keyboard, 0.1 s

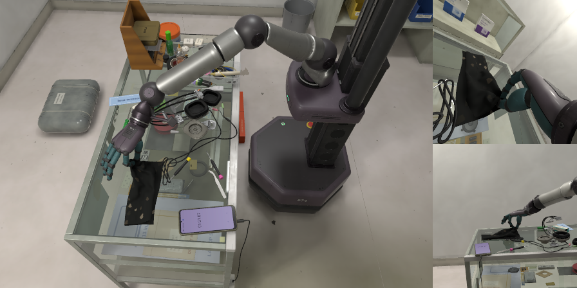R -272 849 526, -17 95 -28, -49 -32 -81, 36, tips 22 31 126, 20 39 110, 4 123 122, -14 121 116, -35 111 98. Camera 1631, 0 81 58, 100 0 0

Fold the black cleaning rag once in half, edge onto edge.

> a4 x14
